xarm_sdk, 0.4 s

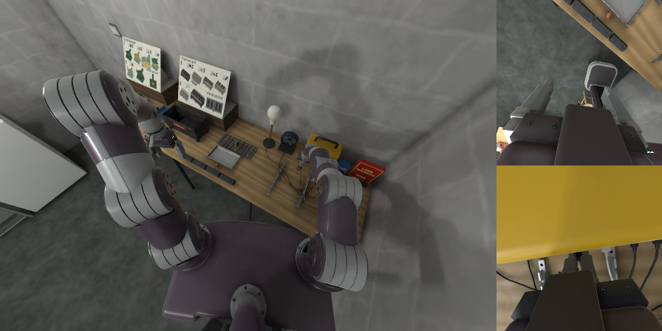R 643 -275 61, 35 -13 -93, -35 -94 0, 11. L 392 378 373, 0 0 -100, 0 -100 0, 94. Base. Camera 13 9 933, 54 6 -84, 11 -99 0
right.set_servo_cartesian([643.1, -274.5, 61.1, -179.7, -21.6, -20.8])
right.set_gripper_position(103)
left.set_servo_cartesian([392.2, 378.4, 372.6, 179.9, 0.1, 0.0])
left.set_gripper_position(850)
base.move(0.0, 0.0, 0.0)

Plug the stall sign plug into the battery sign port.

right.set_servo_cartesian([656.9, -279.9, 62.7, -179.7, -21.8, -20.8])
right.set_gripper_position(0)
left.set_servo_cartesian([391.3, 379.2, 372.6, 179.9, 0.1, 0.0])
